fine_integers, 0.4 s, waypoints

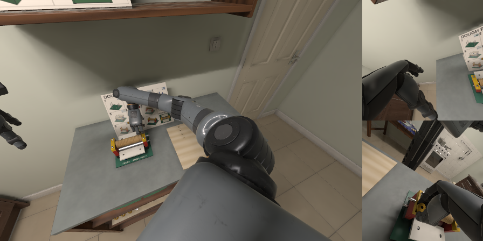R 573 -286 131, 0 0 -100, -74 67 0, 20, tips 16 28 124, 25 65 125, 6 65 125, -13 40 66. L 605 59 430, 0 0 -100, -100 0 0, 96, tips 17 13 122, 29 -106 123, 6 -107 125, -18 -107 121. Base. Head -53 47. Camera 99 -63 711, 41 -54 -73, -80 -61 0
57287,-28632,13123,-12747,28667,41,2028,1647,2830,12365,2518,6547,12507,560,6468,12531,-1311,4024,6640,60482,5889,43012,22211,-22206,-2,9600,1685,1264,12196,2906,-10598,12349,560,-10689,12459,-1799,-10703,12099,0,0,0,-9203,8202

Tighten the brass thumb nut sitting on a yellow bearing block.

57203,-28783,13137,-2173,31331,-45,155,1865,4799,11704,2414,5611,12216,560,5671,12134,-1311,4024,6340,60435,5817,43046,22221,-22216,1,9600,1684,1263,12196,2906,-10598,12349,560,-10689,12459,-1799,-10703,12099,7,0,6,-9201,8202
